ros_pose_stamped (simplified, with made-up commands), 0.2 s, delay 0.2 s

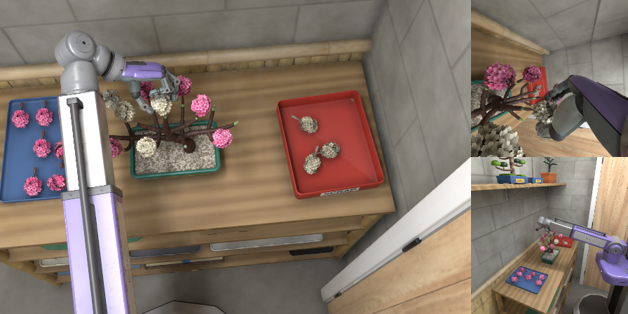R 593 -270 1066, -56 -13 -82, 22 -98 1, 45, tips 15 14 122, 24 74 123, 6 76 123, -9 31 78, -18 32 70. Base. Camera 9 -212 2053, 36 -15 -92, -39 -92 0
pose: {position: {x: 0.5930, y: -0.2700, z: 1.0658}, orientation: {x: 0.948, y: 0.103, z: -0.298, w: 0.035}}
gripper: {position: 0.0455}
thumb: {thumb_x: 0.0151, thumb_y: 0.0144, thumb_z: 0.1222}
index: {index_x: 0.0241, index_y: 0.0737, index_z: 0.1228}
middle: {middle_x: 0.0062, middle_y: 0.0761, middle_z: 0.1228}
ring: {ring_x: -0.0086, ring_y: 0.0314, ring_z: 0.0782}
little: {little_x: -0.0182, little_y: 0.0322, little_z: 0.0699}
base: {forward: 0.0000, left: 0.0000, turn_left: 0.000}

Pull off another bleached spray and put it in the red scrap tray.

pose: {position: {x: 0.5931, y: -0.2701, z: 1.0659}, orientation: {x: 0.948, y: 0.103, z: -0.298, w: 0.035}}
gripper: {position: 0.0257}
thumb: {thumb_x: 0.0171, thumb_y: 0.0402, thumb_z: 0.1163}
index: {index_x: 0.0222, index_y: 0.0608, index_z: 0.1209}
middle: {middle_x: 0.0062, middle_y: 0.0617, middle_z: 0.1192}
ring: {ring_x: -0.0086, ring_y: 0.0304, ring_z: 0.0742}
little: {little_x: -0.0172, little_y: 0.0322, little_z: 0.0679}
base: {forward: -0.0001, left: 0.0000, turn_left: 0.000}
